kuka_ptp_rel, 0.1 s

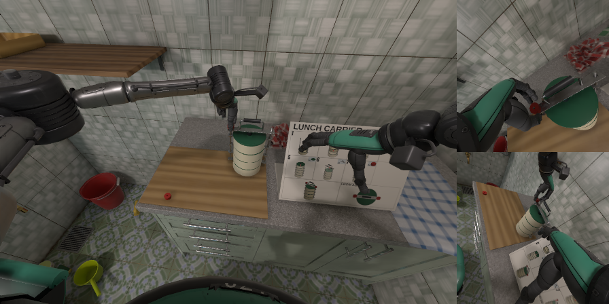R joints 140 80 -140 133 -90 48 -172, 376 -198 1180, 0 0 -100, 73 68 0, 96, tips 15 -33 109, 21 126 110, 3 127 111, -13 127 108, -30 122 87. L joints 90 32 -95 90 55 -67 70, 581 72 1145, 2 -2 -100, -100 -4 -2, 29, tips 15 -25 124, 24 -68 125, 7 -69 125, -10 -41 66, -22 -39 60. Torso joints 441. Base. Head 8 45. Camera 82 12 1503, 70 10 -71, 14 -99 0

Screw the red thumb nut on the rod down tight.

R: PTP_REL {A1 -0.04, A2 -0.06, A3 0.03, A4 -0.05, A5 0.04, A6 -0.03, A7 -0.02}
L: PTP_REL {A1 -0.29, A2 -2.24, A3 0.16, A4 -1.62, A5 -1.08, A6 -4.47, A7 5.89}
